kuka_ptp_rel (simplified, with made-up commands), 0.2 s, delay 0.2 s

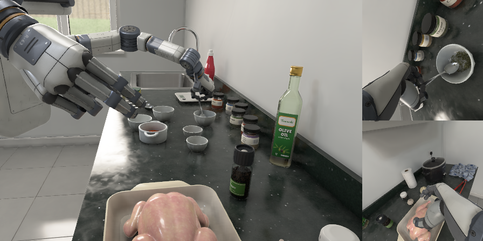R joints 110 73 -87 100 73 -58 92, 557 -290 285, 50 56 -66, 74 -68 -1, 59, tips 14 10 124, 24 83 126, 7 83 125, -10 40 66, -21 39 59. L joints 105 50 -121 68 -117 79 -138, 509 468 78, -40 42 -81, -83 -54 13, 0, tips 18 -37 106, 19 -56 106, 7 -44 67, -10 -41 60, -21 -41 54. Torso joints 568. Camera 731 -617 388, -25 91 -35, 96 27 3

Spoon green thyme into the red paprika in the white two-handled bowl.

R: GRIP(58.2)
L: PTP_REL {A1 -0.38, A2 1.76, A3 1.15, A4 0.64, A5 1.28, A6 -2.15, A7 0.30}
